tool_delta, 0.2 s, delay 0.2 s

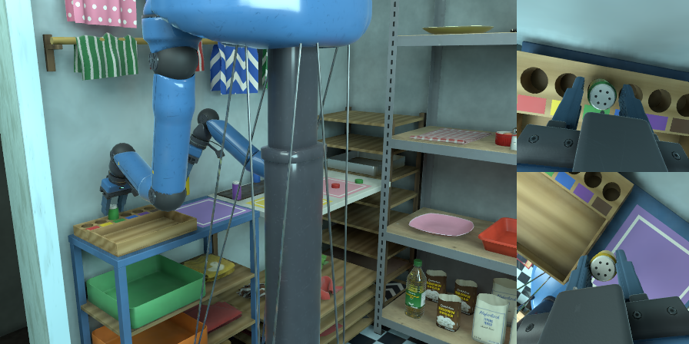R -268 433 1673, -42 91 -2, -4 0 100, 34. L -504 522 1595, -31 91 29, 68 0 73, 48. Base. Camera 1323, 0 24 97, 100 1 0

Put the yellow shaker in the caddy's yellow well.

R500500500500500500466 L499498466 B500500500
